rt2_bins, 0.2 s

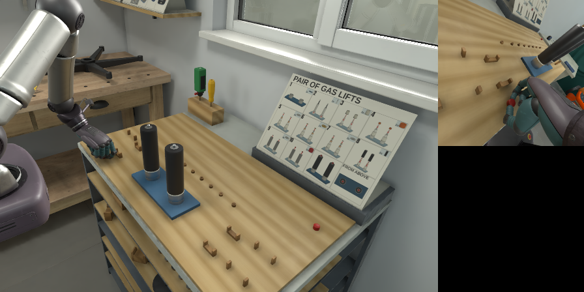R 376 251 14, 0 1 -100, 57 -82 -1, 4, tips 18 32 106, 18 60 108, 7 43 64, -10 41 58, -22 41 53. Base. Camera 101 -680 629, 57 64 -52, 77 -64 5

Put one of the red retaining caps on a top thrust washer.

0 132 119 144 128 128 128 255 128 128 128 128 128 128 128 129 127 128 129 127 128 129 127 128 128 128
